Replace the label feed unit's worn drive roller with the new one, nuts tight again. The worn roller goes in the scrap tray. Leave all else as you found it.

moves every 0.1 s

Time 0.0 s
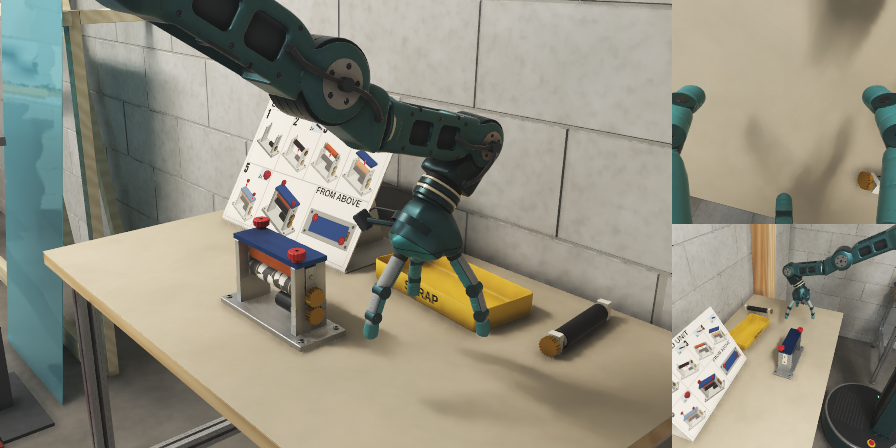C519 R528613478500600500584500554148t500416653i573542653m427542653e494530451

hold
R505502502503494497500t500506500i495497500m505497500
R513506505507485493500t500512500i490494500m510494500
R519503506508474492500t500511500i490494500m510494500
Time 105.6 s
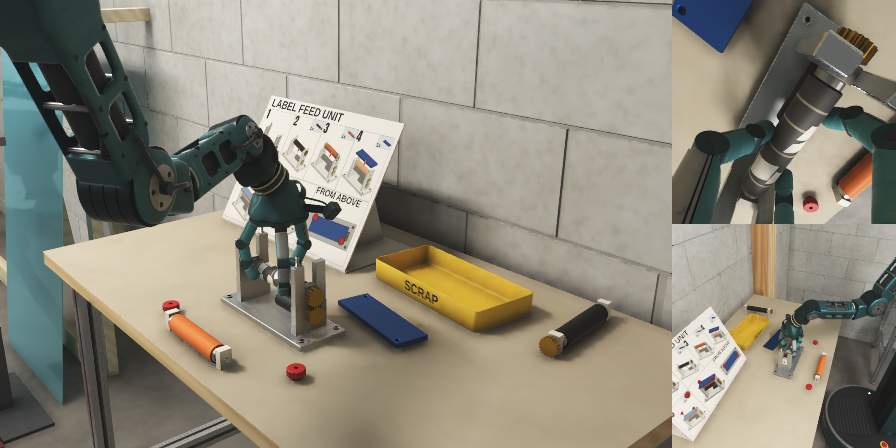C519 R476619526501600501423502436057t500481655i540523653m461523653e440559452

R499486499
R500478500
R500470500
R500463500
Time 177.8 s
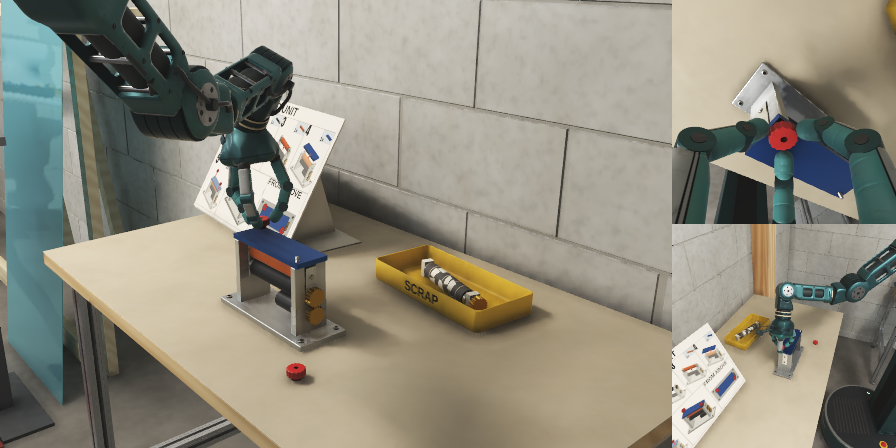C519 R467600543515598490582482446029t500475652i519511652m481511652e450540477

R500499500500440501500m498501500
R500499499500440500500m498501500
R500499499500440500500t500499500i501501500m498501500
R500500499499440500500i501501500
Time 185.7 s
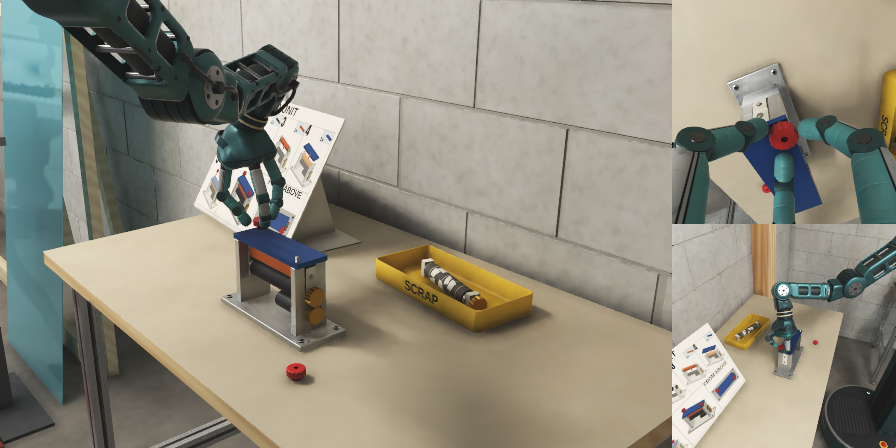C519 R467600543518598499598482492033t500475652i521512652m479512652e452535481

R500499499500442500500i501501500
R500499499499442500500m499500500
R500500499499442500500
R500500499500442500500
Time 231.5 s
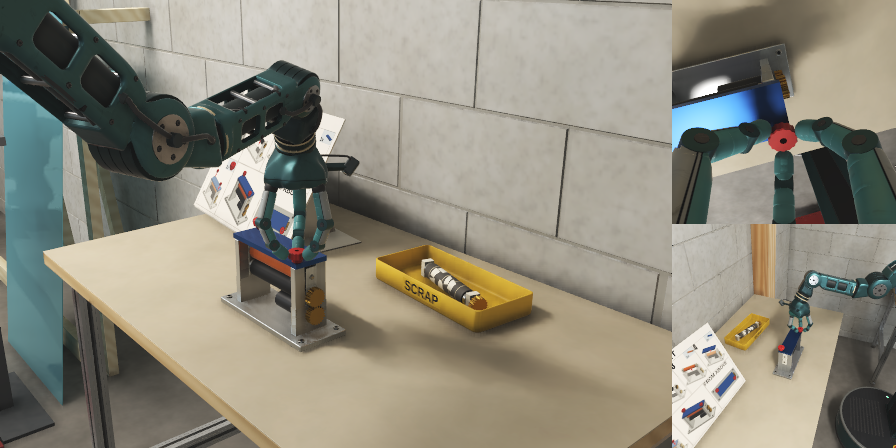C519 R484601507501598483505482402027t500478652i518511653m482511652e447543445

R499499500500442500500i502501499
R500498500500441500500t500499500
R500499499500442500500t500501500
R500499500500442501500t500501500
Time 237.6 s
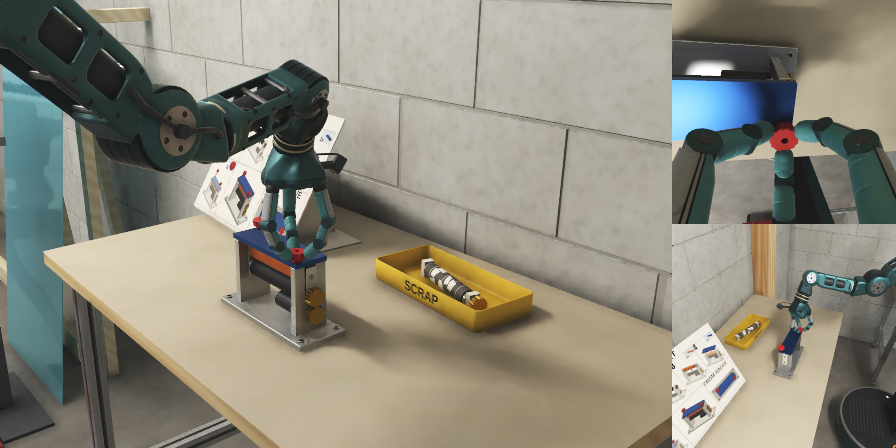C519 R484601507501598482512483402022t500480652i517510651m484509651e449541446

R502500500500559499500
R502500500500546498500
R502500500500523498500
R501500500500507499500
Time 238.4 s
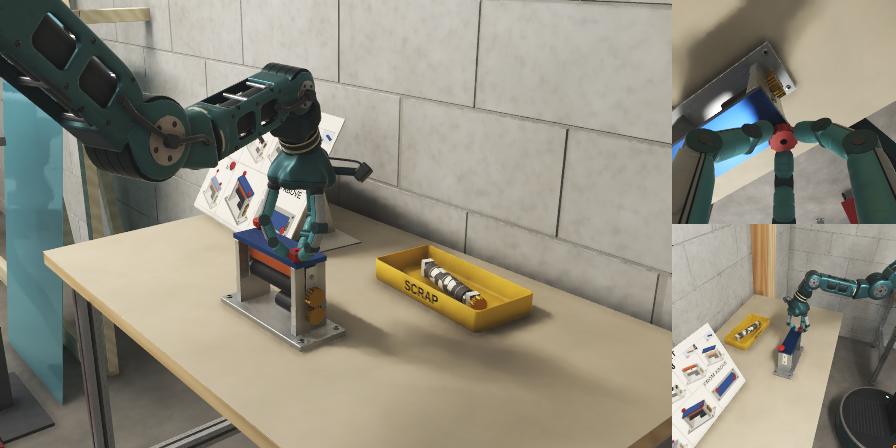C519 R484601507493598484462483409024t500479652i517510652m483510652e446544445

Ri501501500m499500500
Rt500498500i501501500m499501500
Rt500498500i502501500m498501500
Rt500497500i502501500m498501500
Rt500497500i503502500m497502500
Rt500497500i503502500m496502500
Ri503502500m496502500
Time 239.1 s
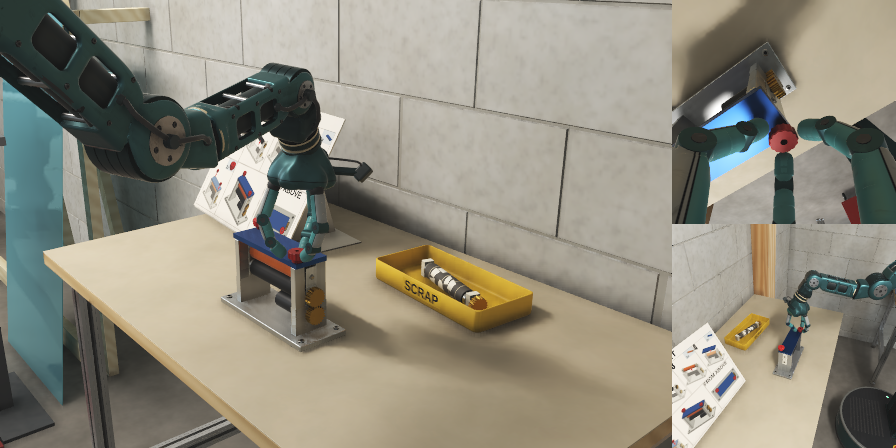C519 R484601507493598484461483409032t500475652i521512652m479512652e446544445

Rt500498500i503502501
hold
hold
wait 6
R500491500t500497500i502501500m498501500
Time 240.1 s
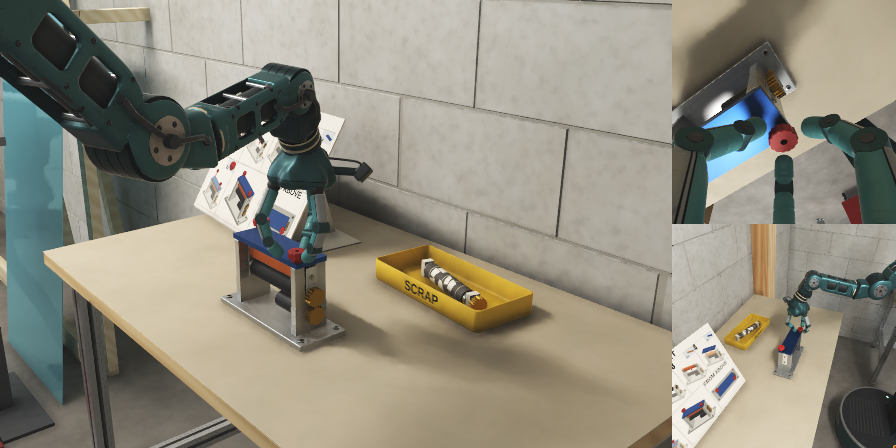C519 R484601507493598484461483409037t500473652i523513652m477513652e446544445

R499481498501499500500t500492500i507504500m493504500
R495477492503495500500t500487500i512507500m488507500
R490479483504490500500t500484500i515509500m485509500
R484477473506486499500t500482500i516509500m484509500
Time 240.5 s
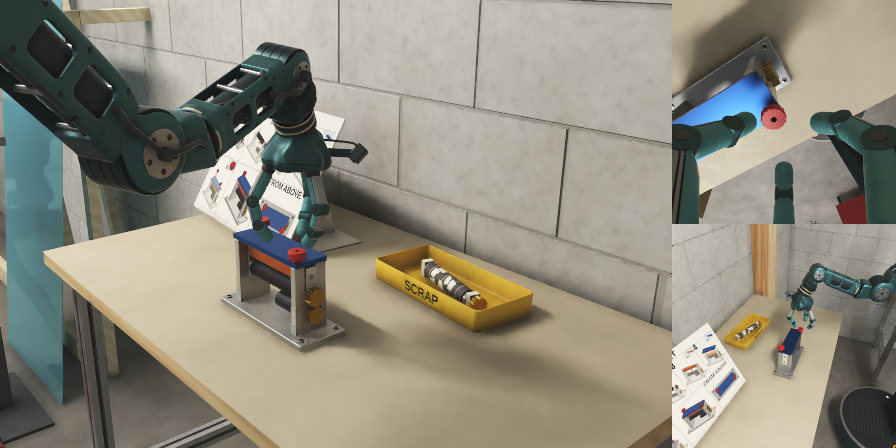C519 R482592504494599487468486406062t500460652i534519653m466519652e445548441

R479475465507484499500t500482500i516509500m484510500
R477476463506484499500t500482500i517510500m483510500
R478477465505486499500t500482500i517510500m483510500
R482482472504488499500t500482500i517510500m483510500
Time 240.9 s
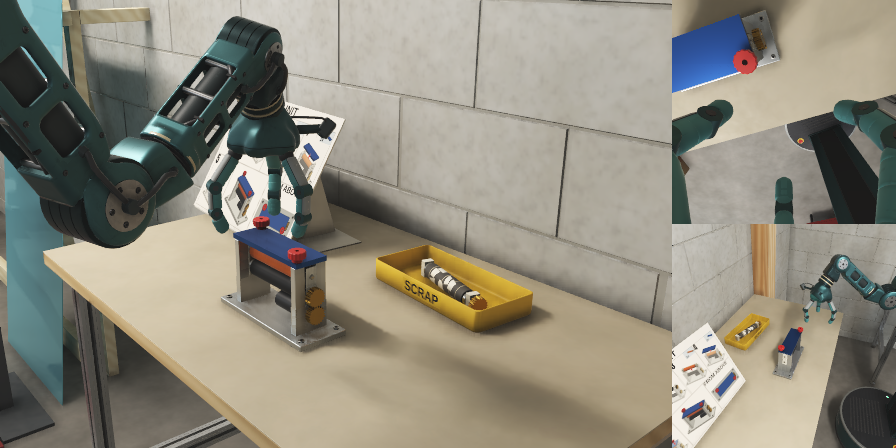C519 R473582490499600497489497401107t500438652i553531653m447531653e439557428

R487487479503491499500t500482500i516509499m484509499
R493493488501495500500t500483500i514508500m486508500
hold
R500500500i505503500
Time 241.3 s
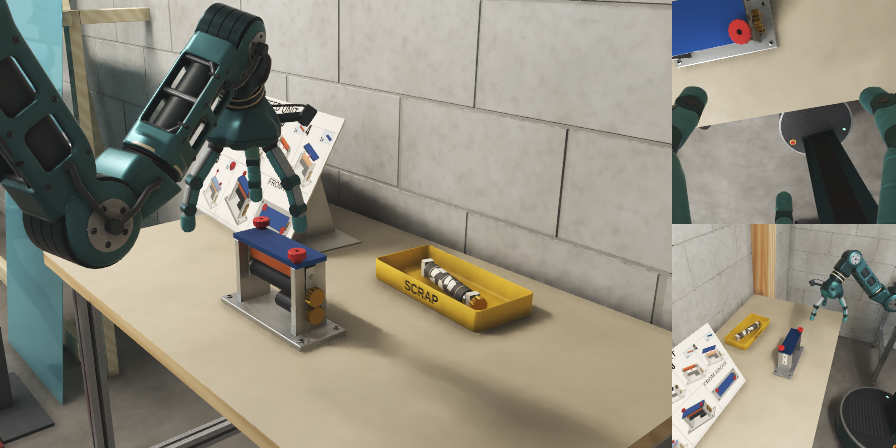C519 R470578484500600500498500400147t500418653i571541653m429541653e437559424

R500500501t500499500
R500500500500500500500t500501500
R500500500t500501500
hold
hold
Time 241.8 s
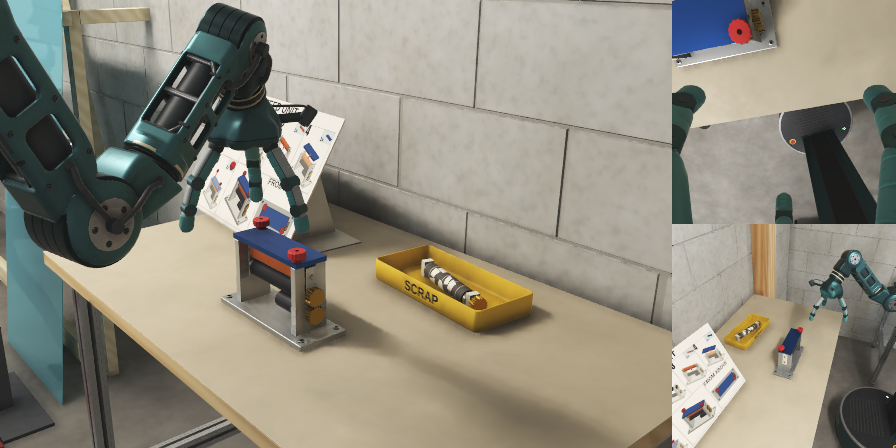C519 R470578484500600500498500400148t500416653i573542653m427542653e437559424

hold
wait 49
R508507500507482497500t500504500i496498500m503498500
R516514499513463493500t500509500i491495500m508495500
R520518498516455489500t500512500i490494500m509495500
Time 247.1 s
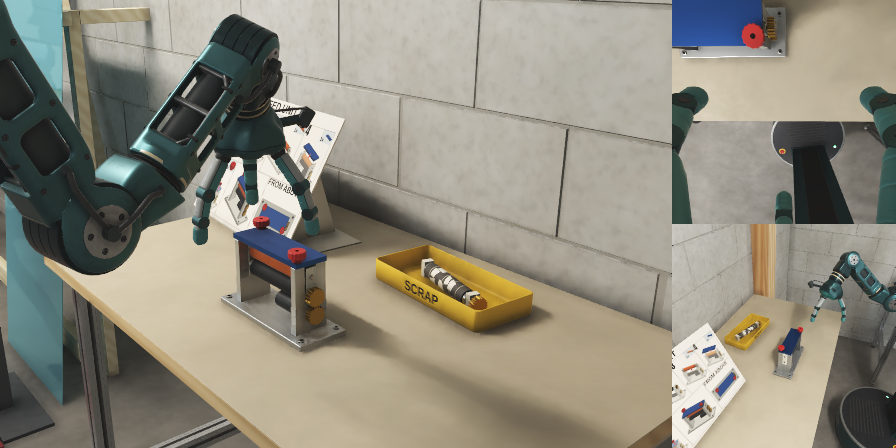C519 R473581484503600509524508403143t500420653i569540653m431540653e438560421

R521518499516454486500t500510499i491495499m509495499
R521519499516455482500t500507499i491495499m509495499
R521519500516457478500t500505500i491495500m509495500
R520518500515458475500t500505500i490494500m510494500
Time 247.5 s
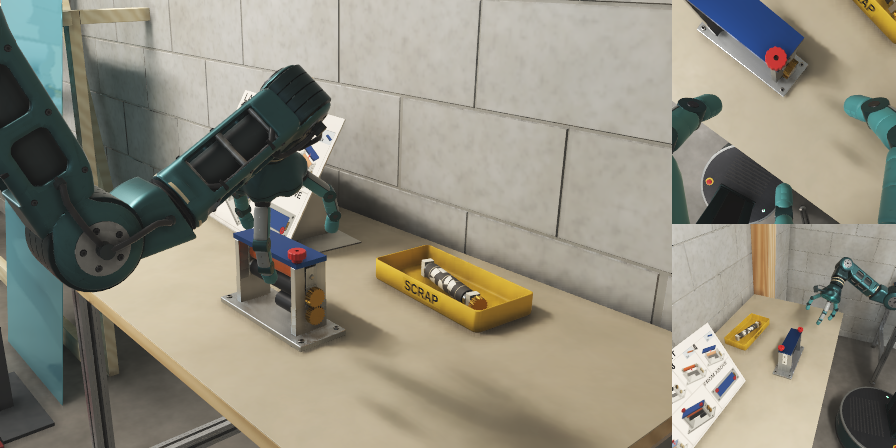C519 R482589484513592537580513441117t500431652i557533652m443533652e440561415

R520516500514459472500t500506500i489494500m510494500
R521514499512460469500t500508500i490494500m510494500
R521511499510462468500t500508500i491495500m510494500
R521507499507462467500t500508500i496497500m504498500
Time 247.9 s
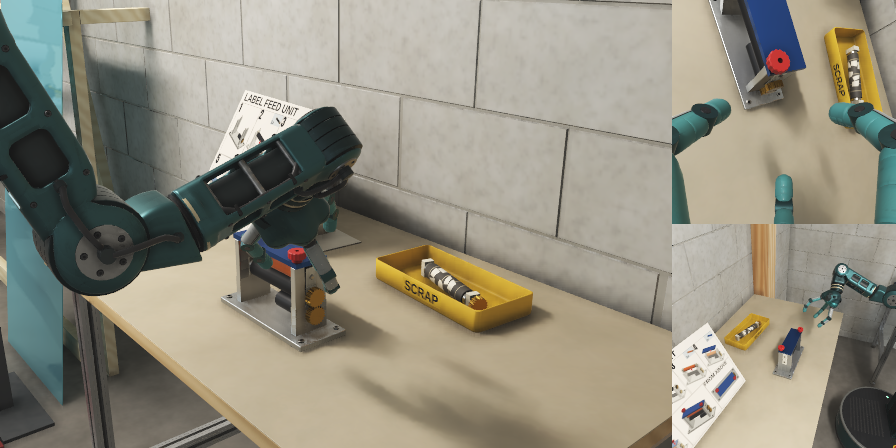C519 R491595485520575563598478495094t500440652i545526652m454526653e442561413

R521503499505462465500t500508500i496498500m504498500
R520499498502462465500t500509500
R520495497500463465500t500499501i496497500m505497500
R520490496499462466500t500503500i491495499m509495499
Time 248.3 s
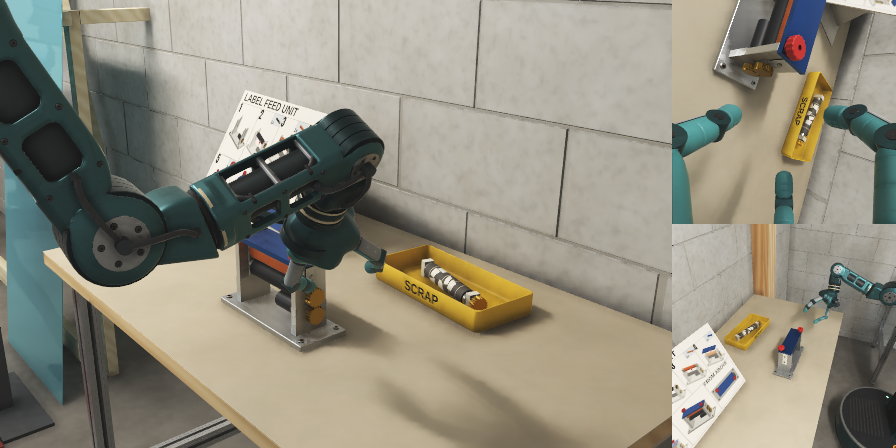C519 R500594484515562577564435541082t500449653i542524653m458524653e447559414

R519487495497461466500t500501500i499500500m501500500
R519484495498462467500t500506499i497498499m503499499
R518483494499461467500t500503500i505503500m495503500
R518482493501461466500
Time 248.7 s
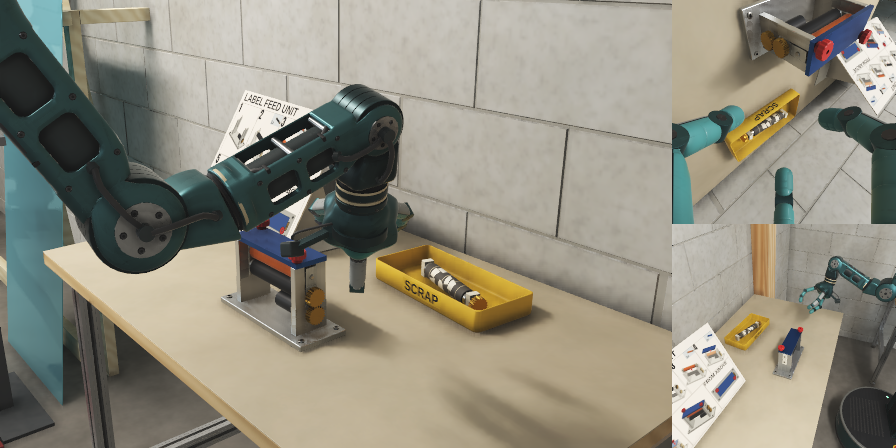C519 R508588482499560580497420560074t500452652i538522652m462522652e452556416

R518481493503462466500
R517481493505463466500
R517481492507463466500
R517482492510463465500
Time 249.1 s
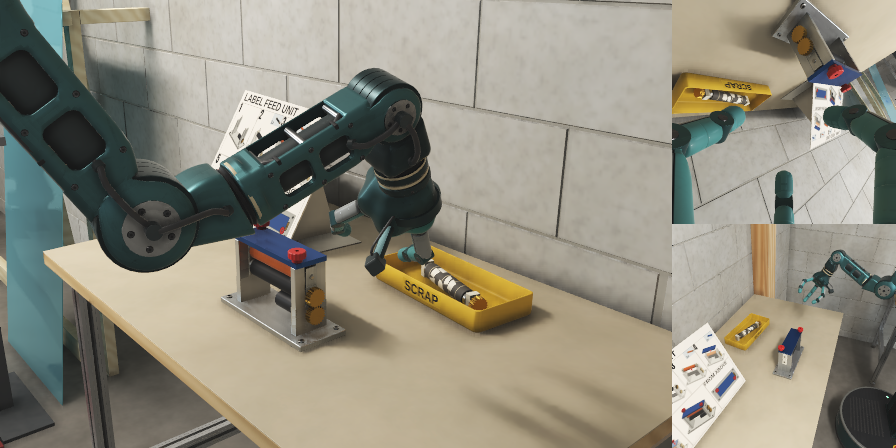C519 R515580479484559579431436534080t500452652i542524652m458524652e455555413

R516483493511467468500
R510489495507480479500
R503496498503493492500
R499500500
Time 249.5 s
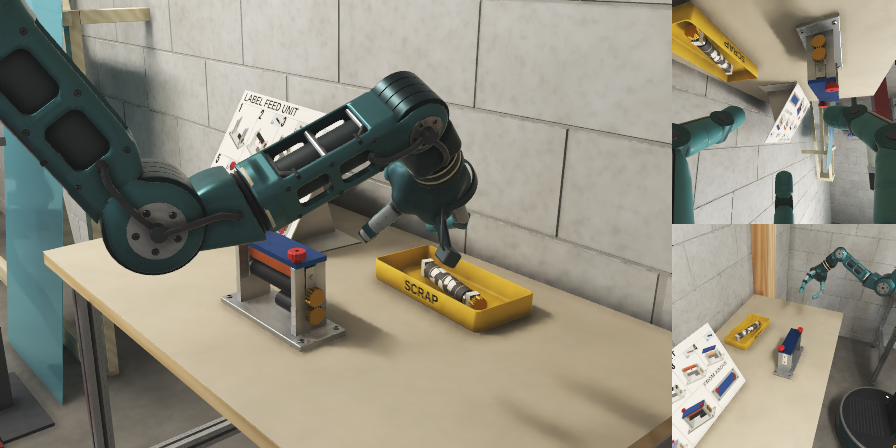C519 R519575477477556579409459502080t500452653i542524652m458524652e457555410

hold
hold
hold
hold
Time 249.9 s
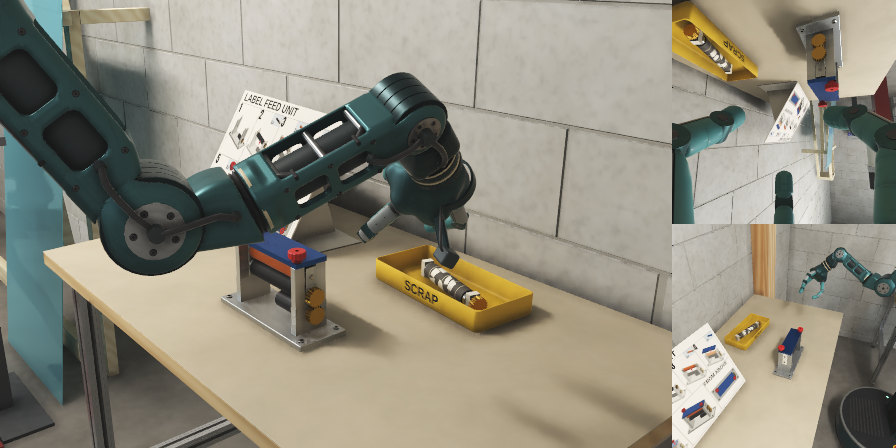C519 R519575477477556579409459502080t500452653i542524652m458524652e457555410

B504500504
B514500513
B526501526
R502502504 B538501539
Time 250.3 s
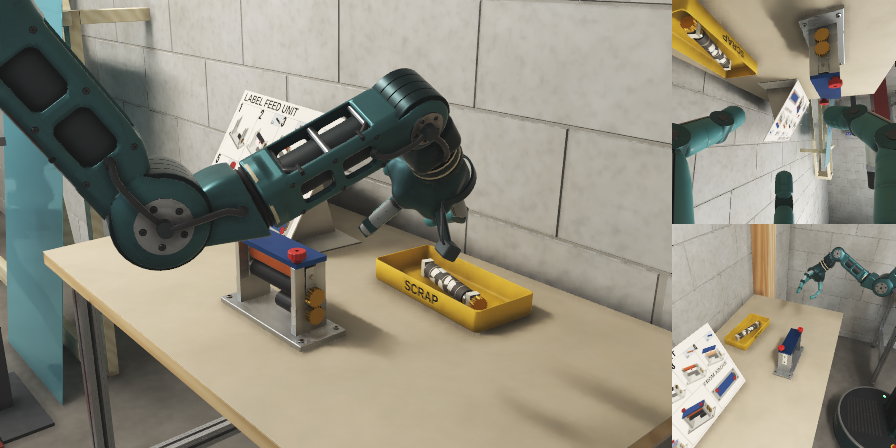C519 R519574483475556579409459500080t500452653i542524652m458524652e460555416

B548502548
R502503505 B556503555
B561504561
B565504563
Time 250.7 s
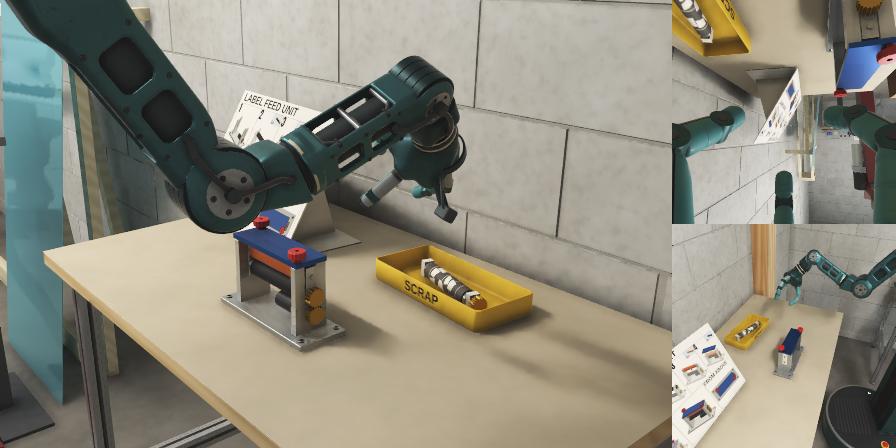C519 R518575518463556574410459486080t500452653i542524652m458524652e468555442

B567505563
B567505563
R499500501 B564505559
B558504553
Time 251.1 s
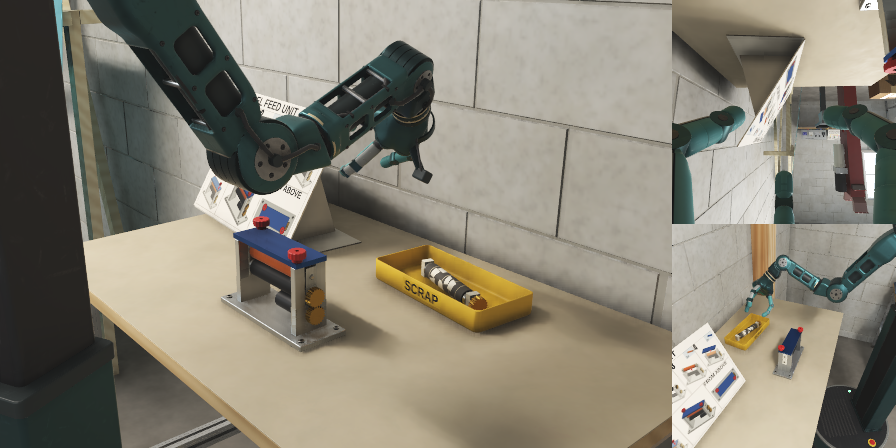C519 R508575559450556566414459470080t500452653i542524652m458524652e474555475

B550503545
B541503536
B531502527
R500498496 B519502515
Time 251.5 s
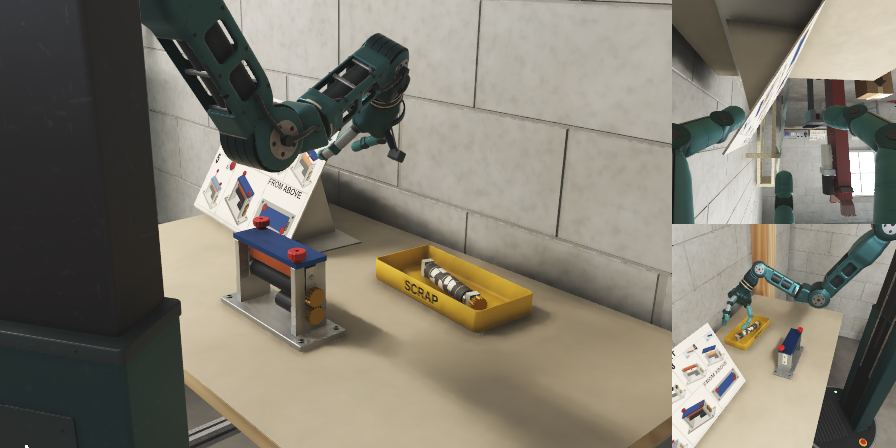C519 R498576585443556559418459460080t500452653i542524652m458524652e474555497

B508501504
hold
hold
hold
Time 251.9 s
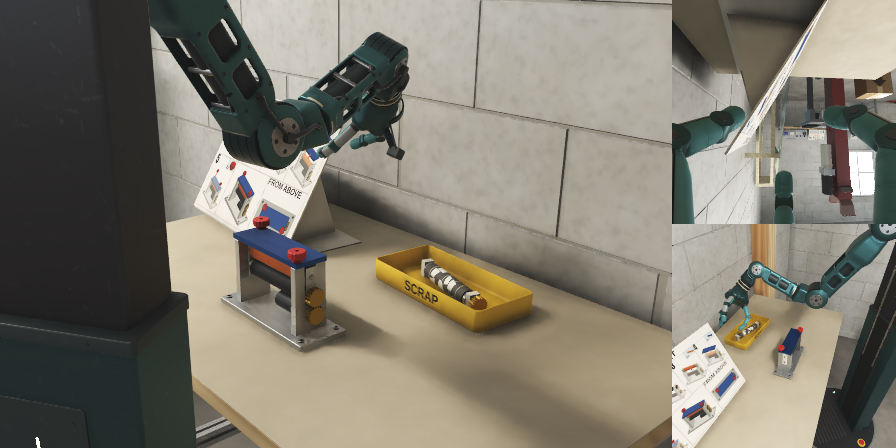C519 R498575587442556559418459459080t500452653i542524652m458524652e474555499

R500500501
hold
hold
hold
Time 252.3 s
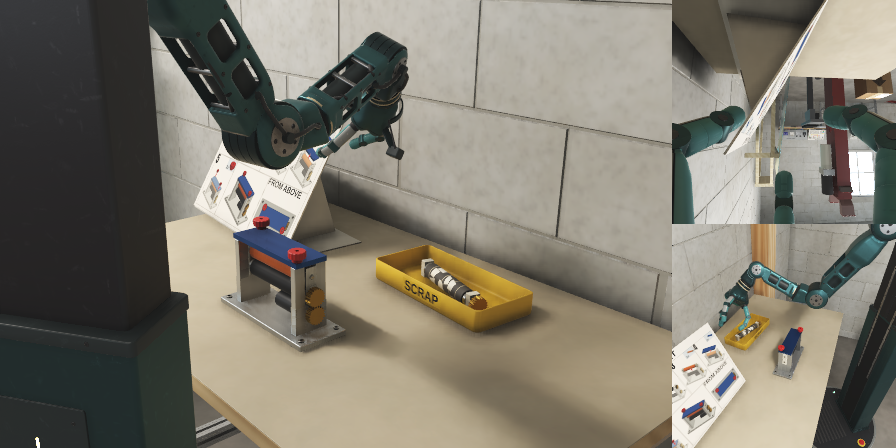C519 R498575587442556559418459459080t500452653i542524652m458524652e474555499

hold
B500500500
hold
hold
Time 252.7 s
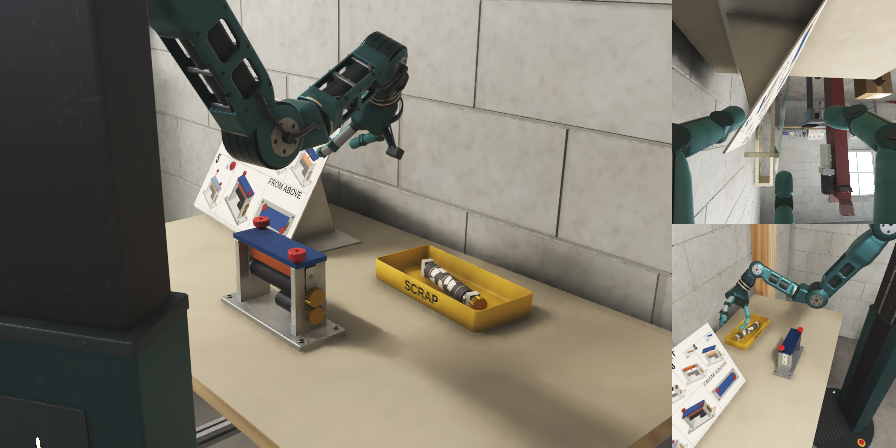C519 R498575587442556559418459459080t500452653i542524652m458524652e474555499

hold
hold
R498510505t500503500i498499500m502499500
R495522511500499500500t500505500i496498500m504498500
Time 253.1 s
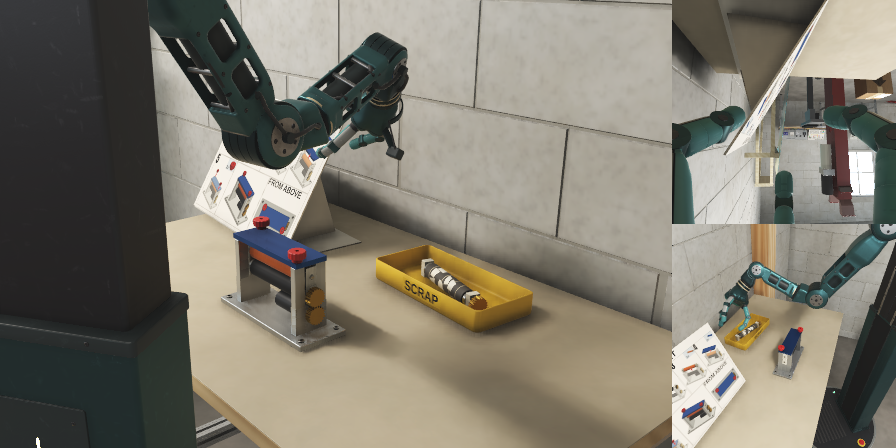C519 R498577588442556559418459459080t500452653i542524652m458524652e474555499

R493530516t500505500
R491532519t500505500i496498500m504498500
R489530519t500505500i496498500m504498500
R487525517500500499500i496498500m504498500
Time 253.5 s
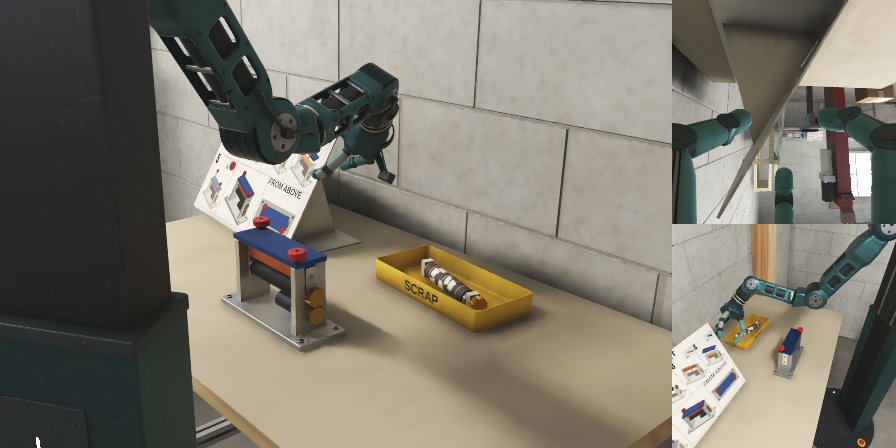C519 R494590595441556558419459458069t500459653i537522652m462522652e473554502

R486520516
R484517516t500506499i493496499m507496499
R484515516t500501500i499500500m501499500
R486513514t500499500
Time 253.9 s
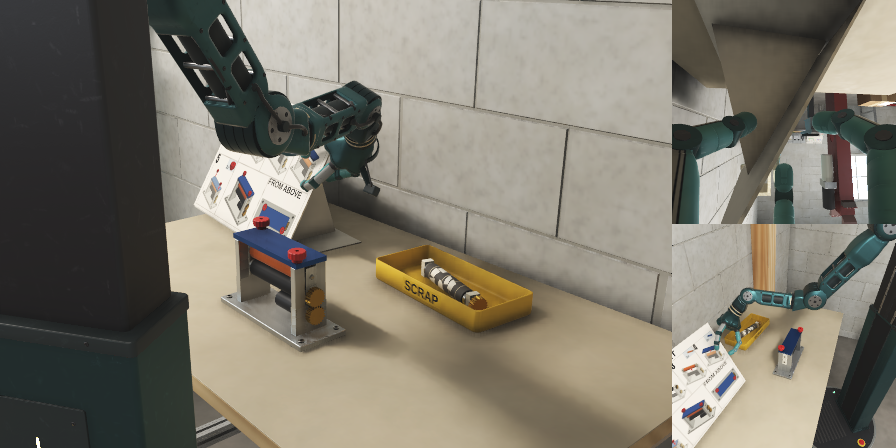C519 R488596601441556558419459458059t500463652i533519652m467519652e471552506

R491508508i502501501
R497502502500500500500
hold
hold
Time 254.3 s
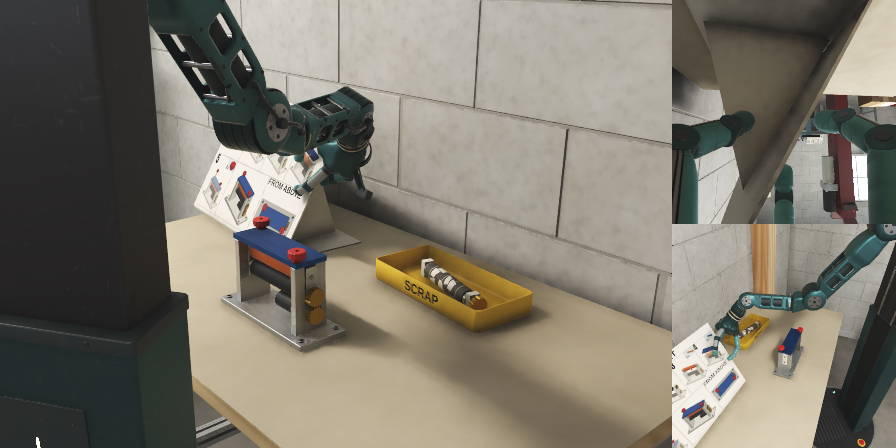C519 R485599604441556558419459458062t500461652i534520653m466520652e470552507

hold
hold
Rt500501500i498499500m501499500
Rt500505500i495497500m504498500
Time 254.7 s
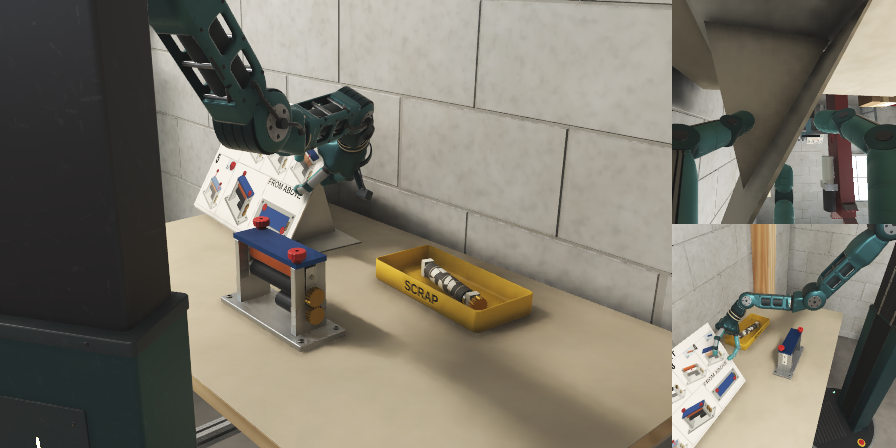C519 R485599604441556558419459458062t500461652i534520653m466520652e470552507

R500500500
Rt500505500i495497500m504498500
Rt500505500i495497500m504498500
Rt500505500i495497500m504498500
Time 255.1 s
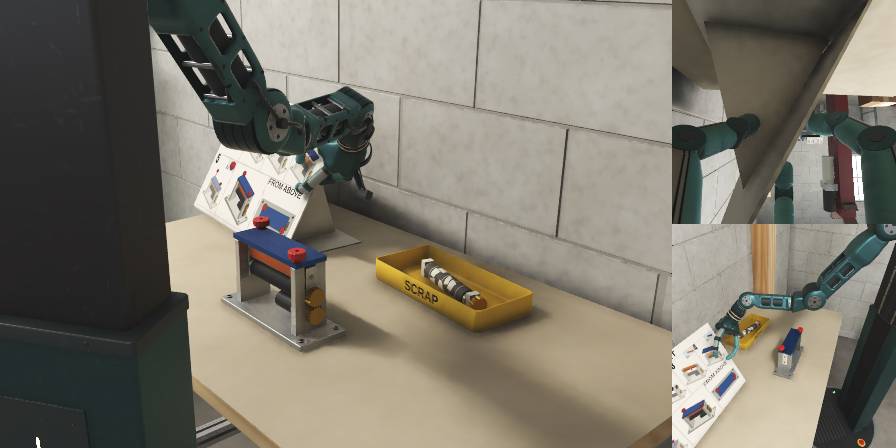C519 R485599604441556558419459458051t500467652i529517653m470517652e470552507

Rt500505500i495497500m504498500
Rt500505500i495497500m504498500
Rt500505500i495497500m504498500
Rt500505500i495497500m504498500
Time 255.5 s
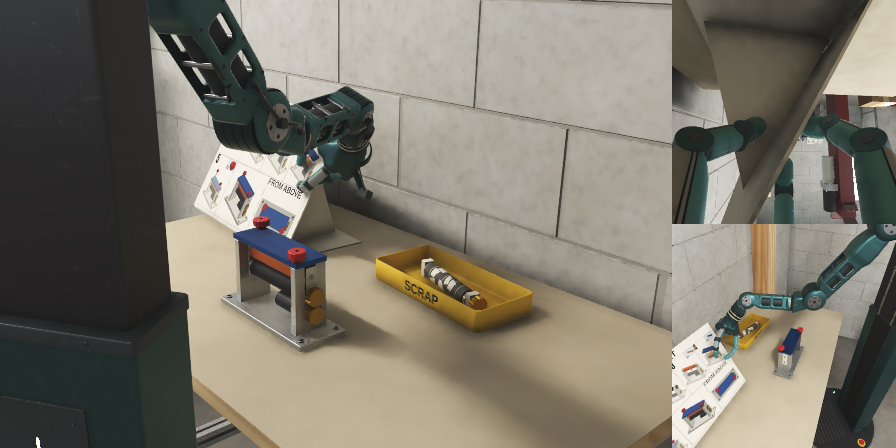C519 R485599604441556558419459458037t500474652i522513653m475514652e470552507

Rt500505500i495497500m504498500
Rt500505500i495497500m504498500
Rt500505500i495497500m504498500
Rt500505500i495497500m504498500
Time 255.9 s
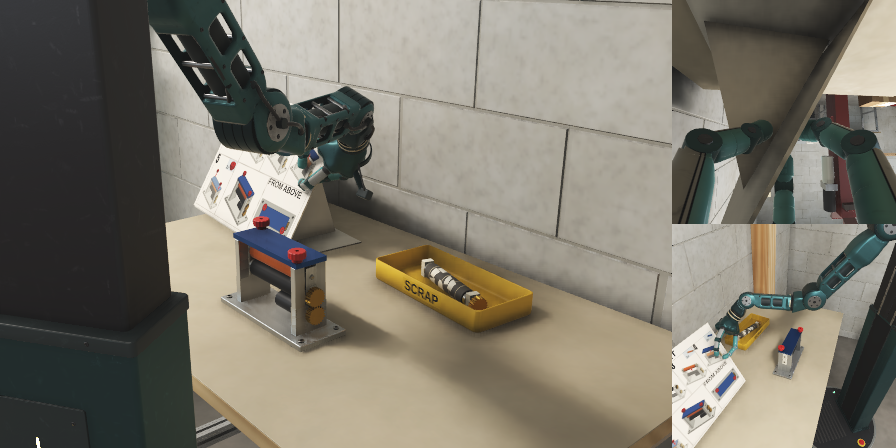C519 R485599604441556558419459458026t500480652i517510653m479512652e470552507

Rt500505500i495497499m504498500
Rt500505500i495497499m504498500
Rt500505500i495497499m504498500
Rt500505500i495497500m504498500
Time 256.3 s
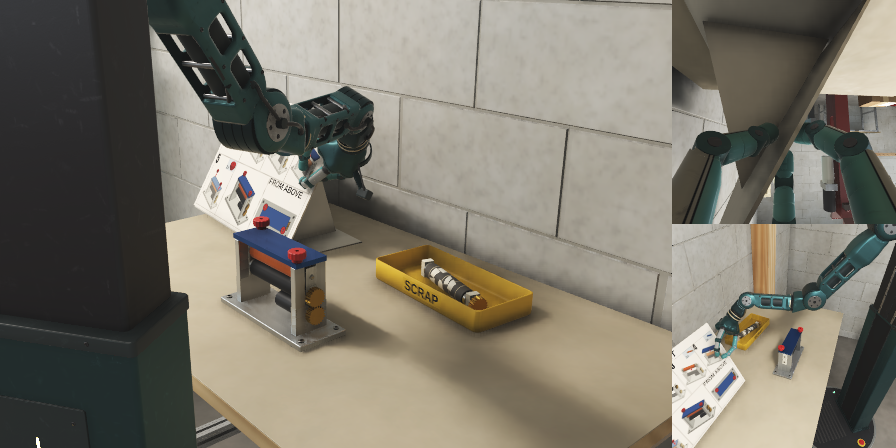C519 R485599604441556558419459458015t500486652i512507652m484509652e470552507

Rt500505500m504498500
Rt500505500i496497500m504498500
Rt500499500i495497499m504498500
Rt500499499i494496499m504498500
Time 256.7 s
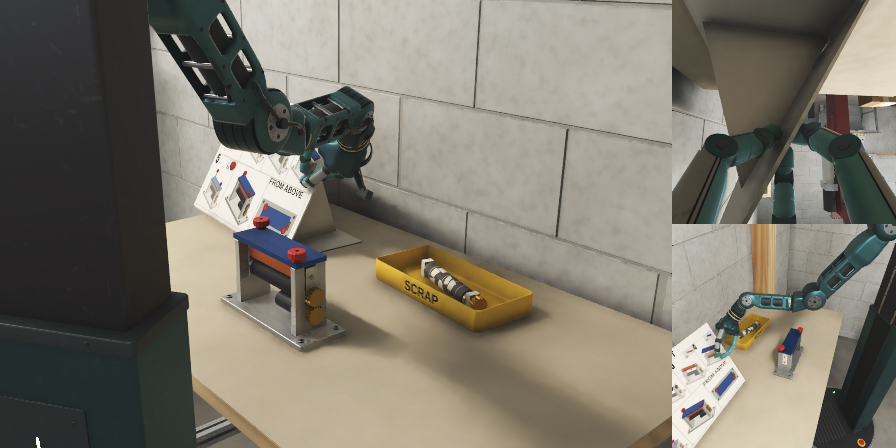C519 R485599604441556558419459458008t500489653i510506654m487507652e470552507

Rm504498500
Rm504498500
Rm504497500
Rm505497500
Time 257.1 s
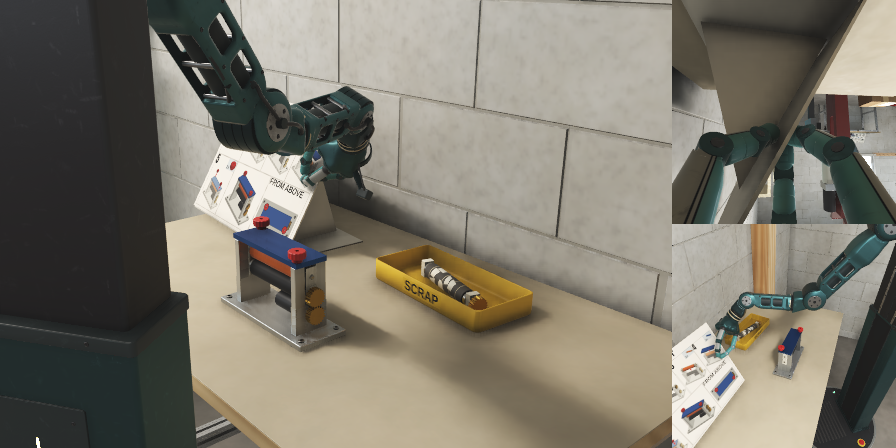C519 R485599604441556558419459458004t500487653i507504654m492505653e470552507

Rt500502499i496498498m502499499
Rt500507497i490494494m508496495
R501501501t500512494i484491489m513492490
Rt500514493i481489487m516491489
hold
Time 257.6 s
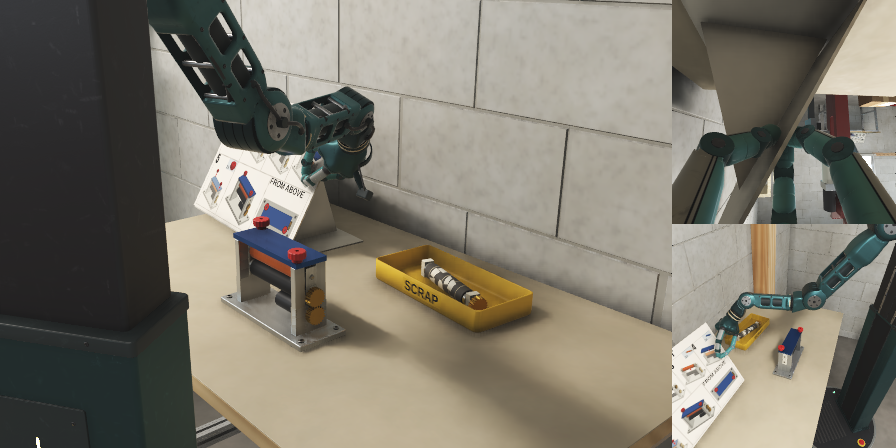C519 R485599604441556558419459458000t500488652i506503653m494503652e470552508

hold
hold
R508500496500499500500
R516500493500498500500
R520500491500498500500
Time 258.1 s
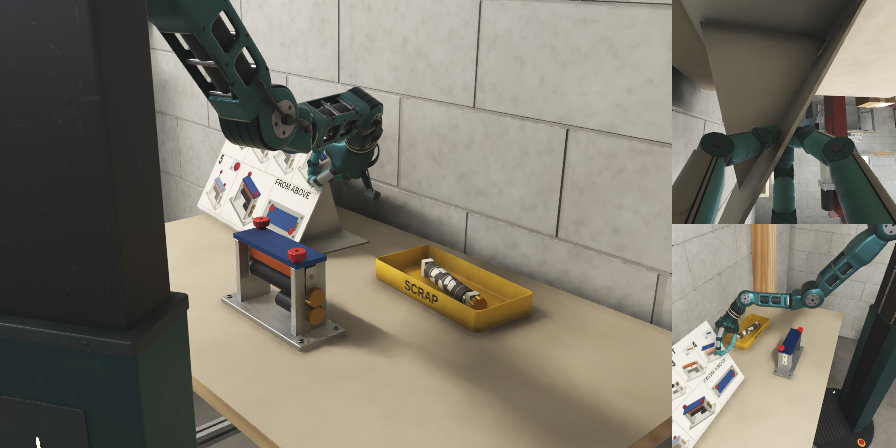C519 R489599602440556557420459456000t500488652i506503653m494503652e472551508

R520500491500498500500
R520499490500498500500
R520499491500497500500
R520499491
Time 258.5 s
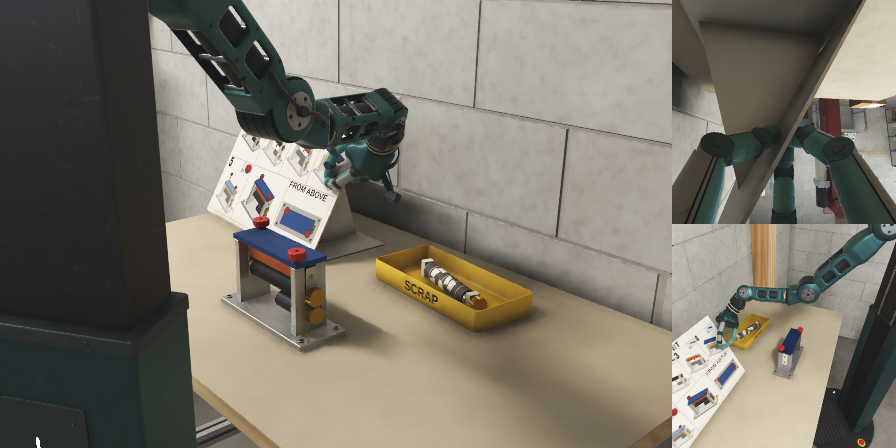C519 R498599598438556555422459453000t500488652i506503653m494503652e478548508

R520499491500498499500
R519499491500497499500
R519499491
R519499491500498500500
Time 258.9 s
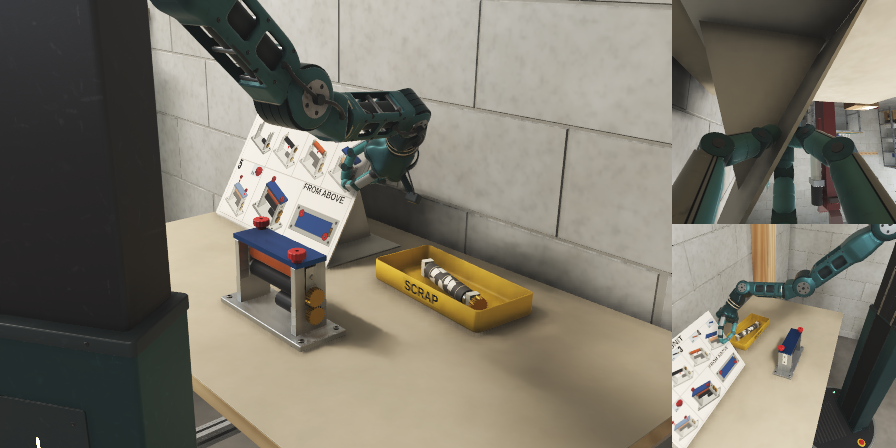C519 R506599594437556553423459451000t500488652i506503653m494503652e484544509

R519500491500498500500
R519499492500498500500
R516499492500498500500
R510499495
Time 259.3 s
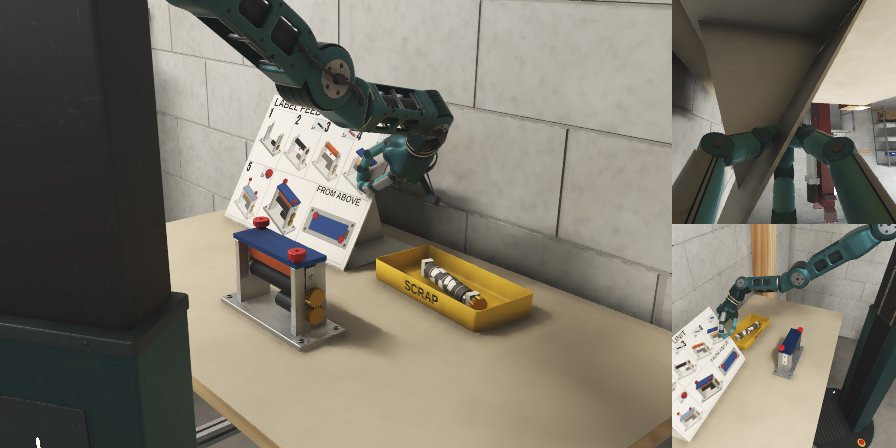C519 R512599591435556551425459449000t500488652i506503653m494503652e491537510

hold
hold
hold
hold
hold
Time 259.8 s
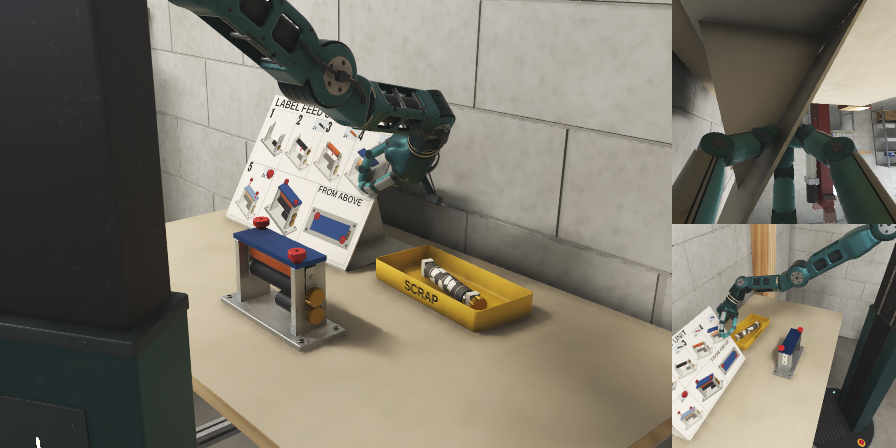C519 R513599591435556551425459449000t500488652i506503653m494503652e492536510

hold
Rt500510495i485491491m512493492
Rt500504498i494497497m505497497
Rt500499500i501500500m499500500
Rt500499500
Rt500499500i501501500m499501500
Rt500498499i502501499m498501499
Rt500495499i505503499m495503499
